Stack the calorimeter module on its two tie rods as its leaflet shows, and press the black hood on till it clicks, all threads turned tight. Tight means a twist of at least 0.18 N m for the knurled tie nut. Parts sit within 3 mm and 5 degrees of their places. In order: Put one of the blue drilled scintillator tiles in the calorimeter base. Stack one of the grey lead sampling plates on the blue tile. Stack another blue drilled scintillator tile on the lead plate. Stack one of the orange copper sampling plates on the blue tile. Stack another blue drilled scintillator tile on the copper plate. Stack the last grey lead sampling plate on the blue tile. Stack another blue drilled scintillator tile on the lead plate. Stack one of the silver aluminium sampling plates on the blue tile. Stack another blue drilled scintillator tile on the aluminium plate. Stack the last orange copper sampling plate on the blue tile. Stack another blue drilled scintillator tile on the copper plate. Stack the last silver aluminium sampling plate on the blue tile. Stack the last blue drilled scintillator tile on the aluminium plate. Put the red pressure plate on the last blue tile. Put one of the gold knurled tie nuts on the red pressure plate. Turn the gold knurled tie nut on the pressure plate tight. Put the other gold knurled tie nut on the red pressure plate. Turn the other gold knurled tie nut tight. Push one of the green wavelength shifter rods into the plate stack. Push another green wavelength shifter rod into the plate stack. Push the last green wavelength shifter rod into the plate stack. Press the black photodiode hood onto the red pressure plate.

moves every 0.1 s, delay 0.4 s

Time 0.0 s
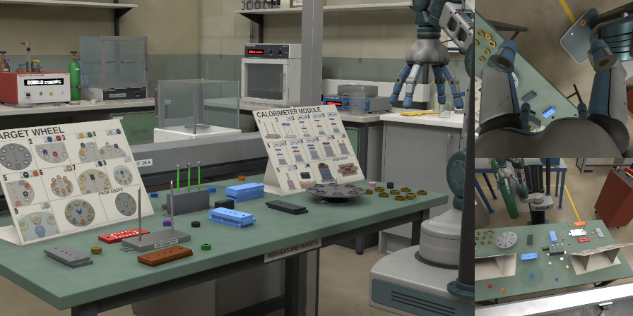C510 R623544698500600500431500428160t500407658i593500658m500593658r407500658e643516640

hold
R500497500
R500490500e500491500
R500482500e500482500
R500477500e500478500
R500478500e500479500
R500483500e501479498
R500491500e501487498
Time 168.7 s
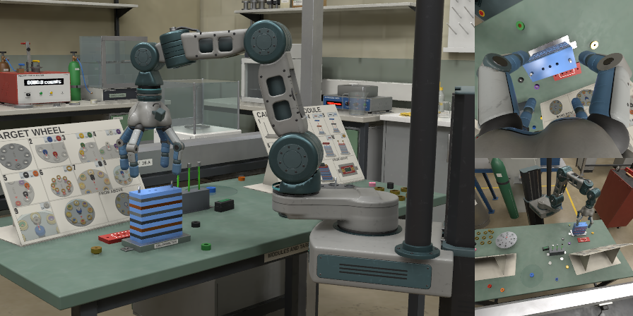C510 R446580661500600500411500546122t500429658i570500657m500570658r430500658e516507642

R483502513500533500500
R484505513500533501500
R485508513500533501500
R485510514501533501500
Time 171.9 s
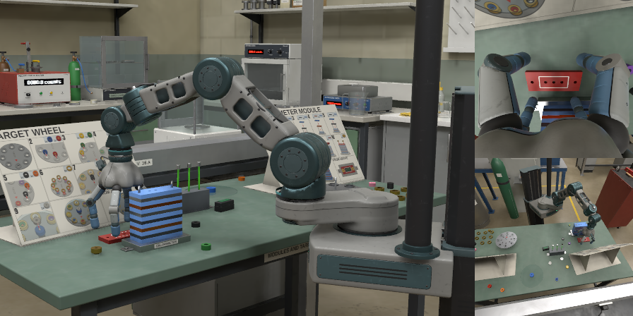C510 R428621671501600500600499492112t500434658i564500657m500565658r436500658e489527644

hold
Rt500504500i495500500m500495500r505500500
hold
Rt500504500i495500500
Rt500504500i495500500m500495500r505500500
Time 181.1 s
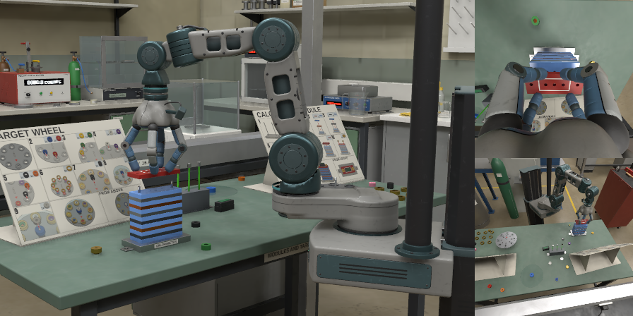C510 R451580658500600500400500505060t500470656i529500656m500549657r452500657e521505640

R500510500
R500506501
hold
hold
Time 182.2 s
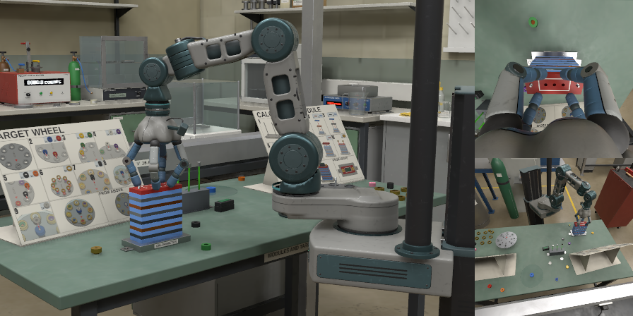C510 R452589656500600500400500505060t500470656i529500656m500549657r452500657e520506640

Rm500504500r497500500
R500499500m500500499
R500495500500499500500m500498500r502500500
R499487500
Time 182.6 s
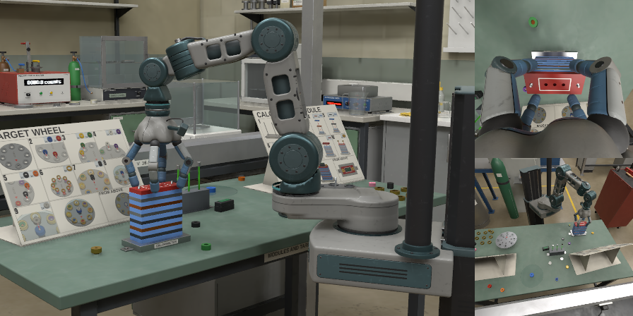C510 R452590656500600500400500505094t500444658i554500658m500557658r443500658e520506640

R491482495500497500500
R477481486500495500500
R463485476500493499500
R452488468500491500500
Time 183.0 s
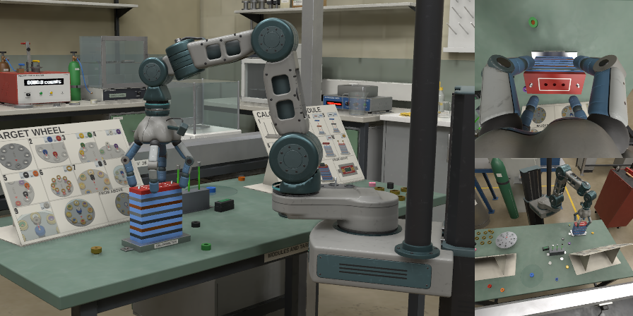C510 R452589656500600500400500505101t500441658i559500658m500561657r439500658e520506640

R448495463500489500500
R448505461500487500500
R453522466500485501500
R460540477500484501500
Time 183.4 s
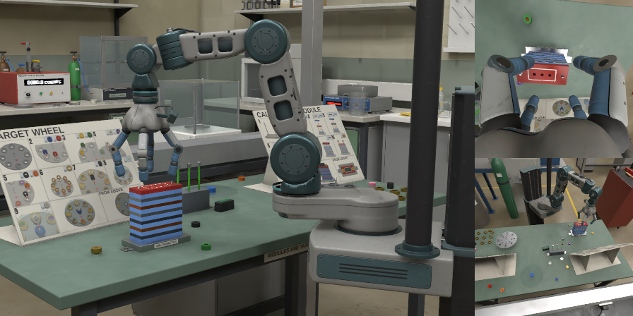C510 R446582653500600500400500499100t500441658i559500658m500560658r440500658e514507639

R471552492500484501500
R482557506499485501500
R492551512499488501500
R498538511500492502500
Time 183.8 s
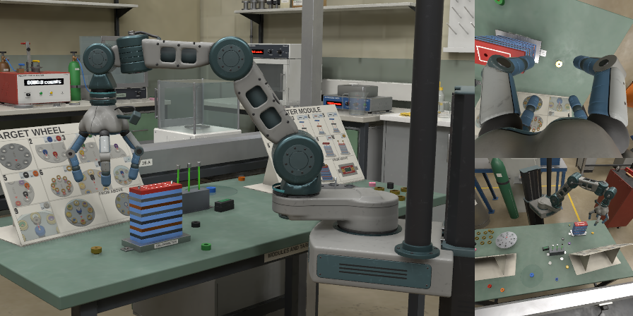C510 R424582638501600500402501482100t500441658i560500658m500560658r440500658e494517635

R501523505500495501500
R501510502500498501500
hold
hold
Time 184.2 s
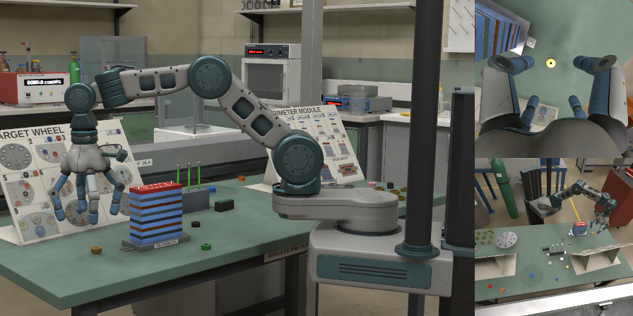C510 R414605636501600500409501459100t500441658i560500658m500560658r440500658e484526636

hold
R504505499t500512500i489500500m500488500r512500500
R508511498
R509515497t500512500i488500500m500488500r512500500
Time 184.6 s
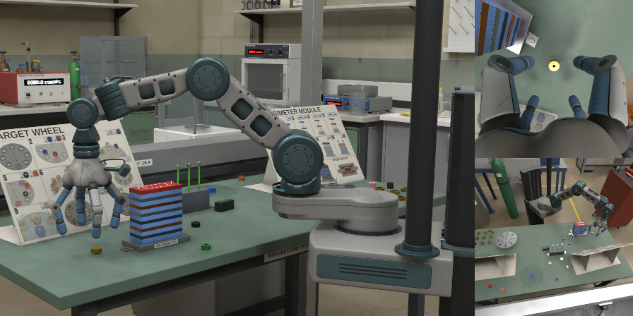C510 R414612638500600500410500455100t500441658i560500658m500560658r440500658e483527637

R508517498t500512500i487500500m500488500r512500500
R506518499t500513500i487500500m500487500r513500500
R504518499t500513500i487500500m500487500r513500500
R502516499i487500500m500487500r513500500
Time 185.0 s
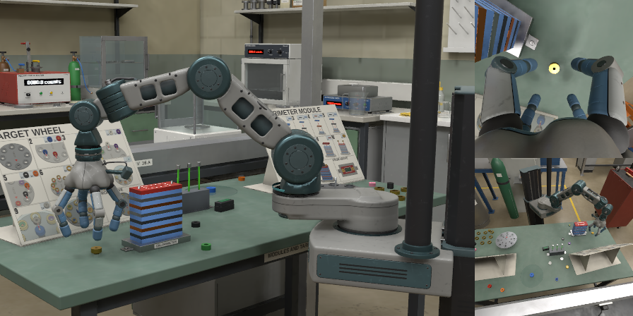C510 R415614637500600500410500456083t500449658i552500658m500552658r448500658e484526636

R500512500t500506500i493500500m500494500r506500500
R500506500t500502499i497500499
Rt500506498i493500497m500493497r507500497
Rt500510497i486500495m500486495r514500495
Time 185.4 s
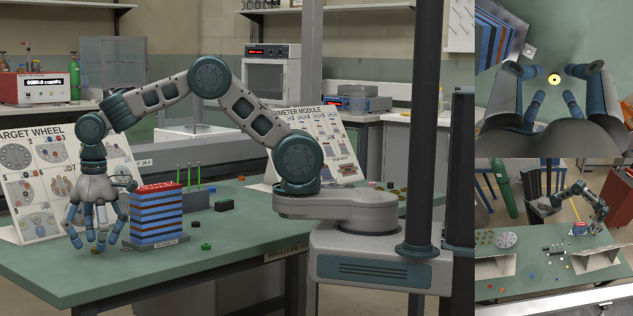C510 R418621637500600500410500456054t500465658i538500658m500537658r462500658e484526636

Rt500513495i480500492m500480492r520500492
Rt500511495i483500492m500483492r517500492
Rt500494503i507500504m500508504r493500504
Rt500500501i497500500m500497500r503500500
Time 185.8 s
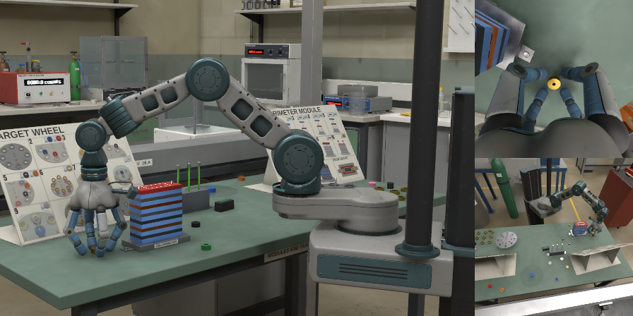C510 R418624637500600500410500456040t500471657i530500657m500530657r470500657e483527636

Rt500509496i484500492m500485492r516500492
Rt500518490i473500484m500473484r527500484
Rt500515492m500476486
Ri476500486m500477487r524500486
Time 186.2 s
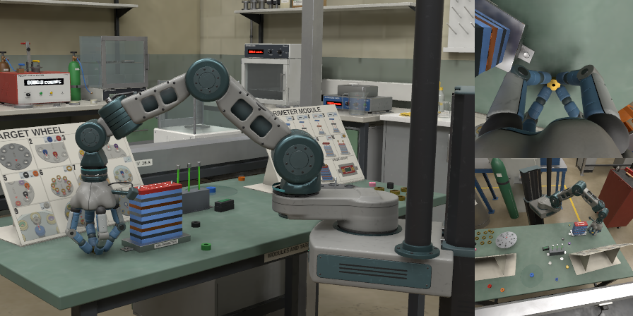C510 R418625637500600500410500456021t500479654i520500654m500519654r480500654e483527636

hold
hold
R500496500m500477486
R500489500500499500500
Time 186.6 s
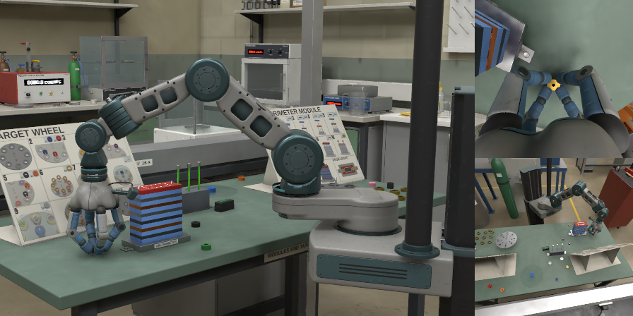C510 R418625637500600500410500456018t500481654i518500654m500517654r482500654e483527636

R499483499500494500500
R496479496500488500500
R493474492500480500500
R491465488500473500500
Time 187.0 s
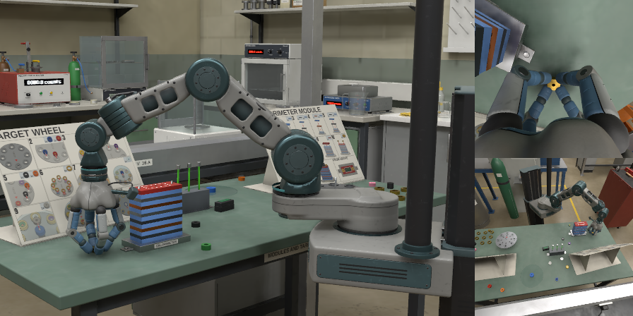C510 R418624637500600500410500456018t500481654i518500654m500517654r482500654e483527636

R495457489500470500500
R502453494500469500500
R512452502500469499500
R523453509500469499500
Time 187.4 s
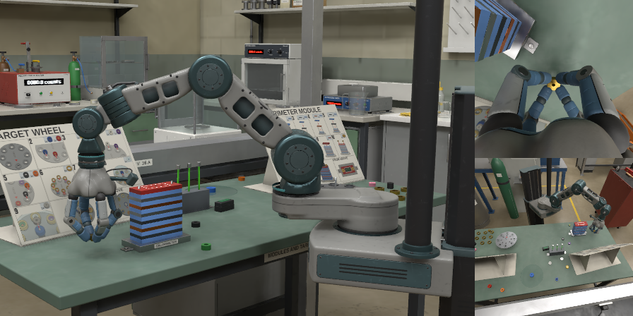C510 R416615635500600500419500441018t500481654i518500654m500517654r482500654e484526636

R532456515500468500500
R539460519500468500500
R543467522500469499500
R545474523500469499500
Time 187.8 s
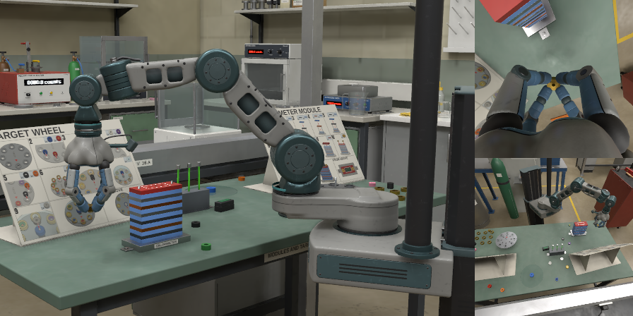C510 R417596632500600500454500411018t500481654i518500654m500517654r482500654e489521636

R545481523500469499500
R545488523500468499500
R541495522500468499500
R537501522500469499500
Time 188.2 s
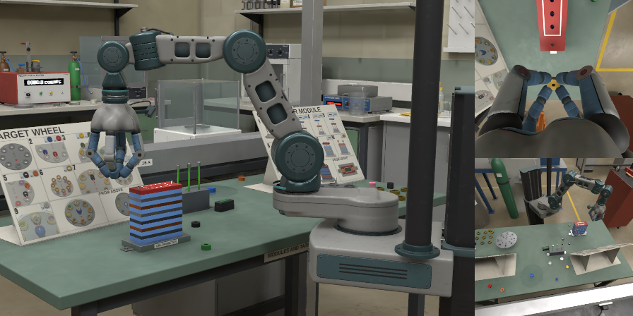C510 R433579639499600500499500400018t500481654i518500654m500517654r482500654e505511642

R529505519500473499500e526497509
R519507513500478499500
R510507507501484499500t500513494i476500485
R504506504501489499500
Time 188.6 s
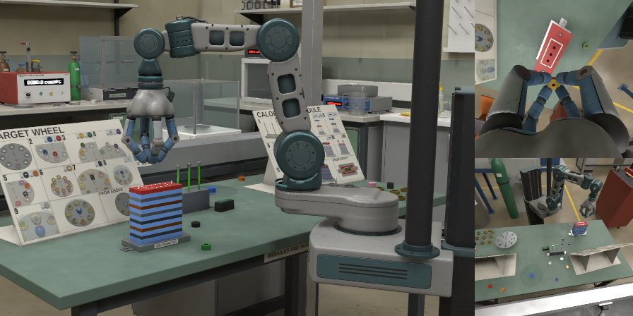C510 R451573649499600500544500410018t500481654i518500654m500517654r482500654e524505649

R502503502500494500500
hold
hold
hold
